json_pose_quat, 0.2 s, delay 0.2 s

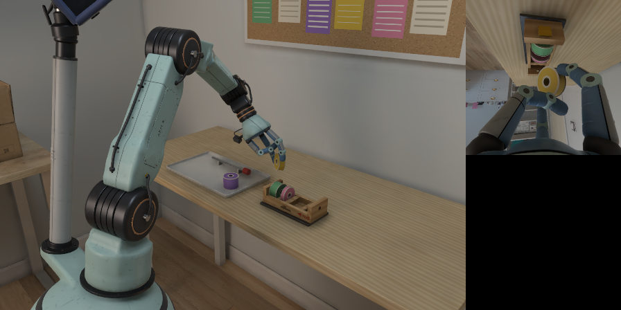R 481 16 146, 13 -58 -80, 90 -27 34, 50, tips 0 28 103, 33 14 149, -32 14 149. Base. Camera -387 -740 629, 63 68 -37, 73 -68 -2
{"arm": {"position": [0.481, 0.016, 0.146], "rotation": [0.293, 0.790, 0.526, -0.115], "gripper": 0.050, "thumb": [0.000, 0.028, 0.103], "index": [0.033, 0.014, 0.149], "middle": [-0.032, 0.014, 0.149]}, "base": [0.000, 0.000, 0.000]}

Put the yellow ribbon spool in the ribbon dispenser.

{"arm": {"position": [0.488, -0.061, 0.134], "rotation": [0.259, 0.943, 0.208, -0.032], "gripper": 0.035, "thumb": [0.000, 0.028, 0.102], "index": [0.017, 0.012, 0.146], "middle": [-0.017, 0.012, 0.146]}}
